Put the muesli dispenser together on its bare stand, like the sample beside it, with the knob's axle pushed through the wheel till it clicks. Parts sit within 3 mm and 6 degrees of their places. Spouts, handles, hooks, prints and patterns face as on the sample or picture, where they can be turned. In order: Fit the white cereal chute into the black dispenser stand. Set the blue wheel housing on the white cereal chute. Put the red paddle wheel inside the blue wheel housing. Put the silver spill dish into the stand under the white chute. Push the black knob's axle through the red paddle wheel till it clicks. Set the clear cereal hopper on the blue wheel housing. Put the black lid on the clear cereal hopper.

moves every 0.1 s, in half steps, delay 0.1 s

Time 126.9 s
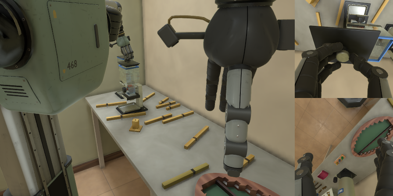C522 R526534308501600500528500596126t500425645i523574647m500574647r477574647e466446265 L463562581520597511451500587023t500519644i523489644m500478647r477488645e419484506

L493502542498502500500
L491504554496502500500
L491506560498502498500
L491506560498502498500
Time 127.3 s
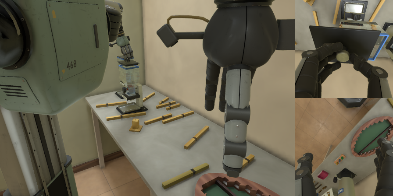C522 R526534308501600500528500596126t500425645i523574647m500574647r477574647e466446265 L462563590521597509452502588023t500519644i523489644m500478647r477488645e430484511

L491508548500502500500
L493512530
L492512514502502500500
hold
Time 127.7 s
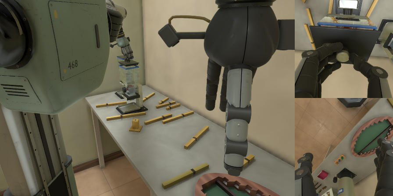C522 R526534308501600500528500596126t500425645i523574647m500574647r477574647e466446265 L461566600521597508453503588023t500519644i523489644m500478647r477488645e448489517

L494498498500500500500
hold
hold
hold
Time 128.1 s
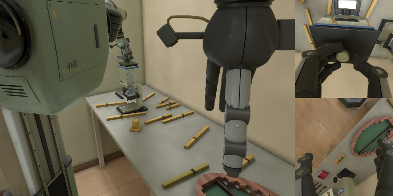C522 R526534308501600500528500596126t500425645i523574647m500574647r477574647e466446265 L461567601521597507454503589023t500519644i523489644m500478647r477488645e450491518

hold
hold
L496500496
L498506496
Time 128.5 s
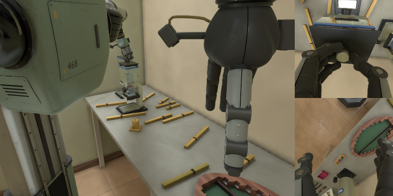C522 R526534308501600500528500596126t500425645i523574647m500574647r477574647e466446265 L461567601521597508454503589023t500519644i523489644m500478647r477488645e450491518

L498510496
L498510498
L498508498m500517494r500501500
L498508496
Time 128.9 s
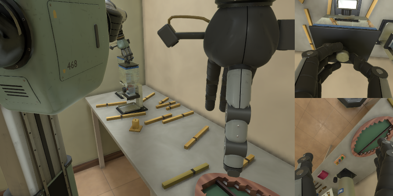C522 R526534308501600500528500596126t500425645i523574647m500574647r477574647e466446265 L461569601521597508454503589023t500519644i523489644m500478647r477488645e449492518

L496508496
hold
L496496498
hold
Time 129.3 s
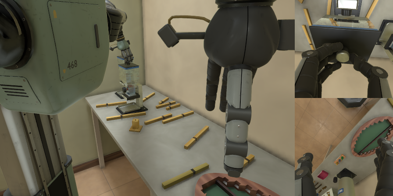C522 R526534308501600500528500596126t500425645i523574647m500574647r477574647e466446265 L461571601521597508454503589023t500519644i523489644m500478647r477489644e449492518

hold
hold
hold
hold
Lt500493498m500514496
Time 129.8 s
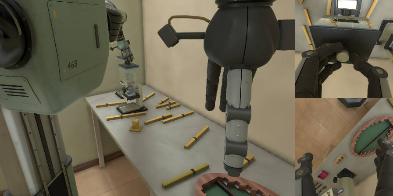C522 R526534308501600500528500596126t500425645i523574647m500574647r477574647e466446265 L461571601521597508454503589023t500519644i523489644m500478647r477489644e449492518

Lt500497499m500505499
Lt500501500m500499500
Li500499500r500499500
Lt500501500i500498500r500498500
Lt500501500m500500499
Lt500503500i500497500m500498500r500497500
Lt500507500i500491501m500494499r500491501
Lt500510500i500486501m500492499r500486501
Lt500512500i500484501m500491499r500484501
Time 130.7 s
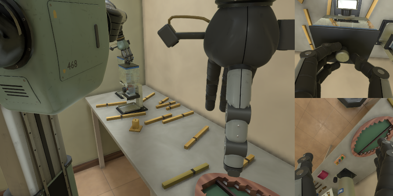C522 R526534308501600500528500596126t500425645i523574647m500574647r477574647e466446265 L461571601521597508454503589031t500523645i523485645m500474647r477485645e449492518

Lt500510500i500486501m500493500r500486501
Lm500497500
hold
Lm500501500
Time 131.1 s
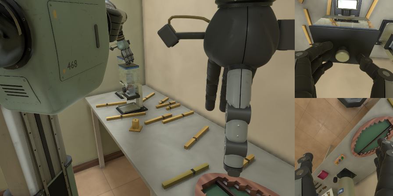C522 R526534308501600500528500596126t500425645i523574647m500574647r477574647e466446265 L461571601521597508454503589051t500534645i523468646m500465647r477468646e449492518

hold
L498482496
L498464494502498500500
L506452482506498504500
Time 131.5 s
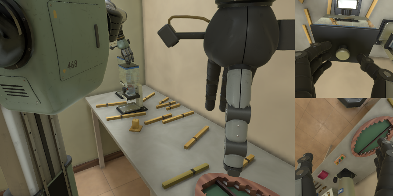C522 R526534308501600500528500596126t500425645i523574647m500574647r477574647e466446265 L461568601521597508454503589052t500535645i523467646m500466647r477467646e449492518

L519446468510500508500e432446475
L527446457514500512500e421440464
L537450445518500516500e427448461
L541458445518500514500
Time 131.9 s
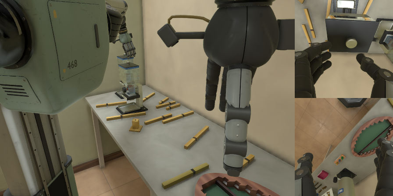C522 R526534308501600500528500596126t500425645i523574647m500574647r477574647e466446265 L466558594513598517453491588052t500535645i523467646m500466647r477467646e436481512

L535470459514502510500
L520484476508502508500
L508496490504500504500
hold
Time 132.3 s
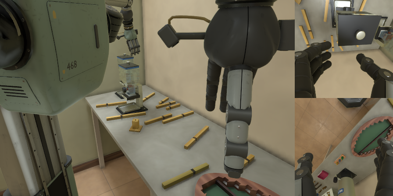C522 R526534308501600500528500596126t500425645i523574647m500574647r477574647e466446265 L472552587505596526455479587052t500535645i523467646m500466647r477467646e428475507

hold
L494496496
hold
hold
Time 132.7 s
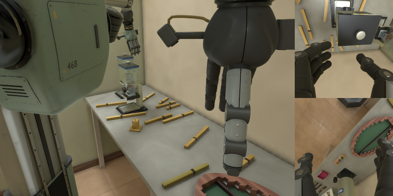C522 R526534308501600500528500596126t500425645i523574647m500574647r477574647e466446265 L472552587506596526455479587052t500535645i523467646m500466647r477467646e428474507

hold
hold
hold
hold
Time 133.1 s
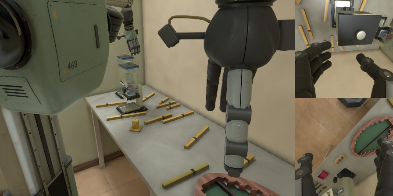C522 R526534308501600500528500596126t500425645i523574647m500574647r477574647e466446265 L472552587506596526455479587052t500535645i523467646m500466647r477467646e428474507

hold
hold
hold
hold
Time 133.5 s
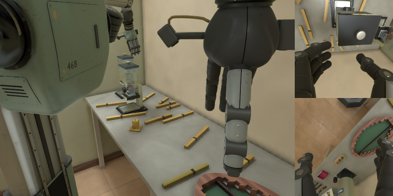C522 R526534308501600500528500596126t500425645i523574647m500574647r477574647e466446265 L472552587506596526455479587052t500535645i523467646m500466647r477467646e428474507

hold
hold
hold
hold
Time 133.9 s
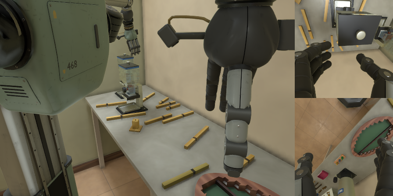C522 R526534308501600500528500596126t500425645i523574647m500574647r477574647e466446265 L472552587506596526455479587052t500535645i523467646m500466647r477467646e428474507

done
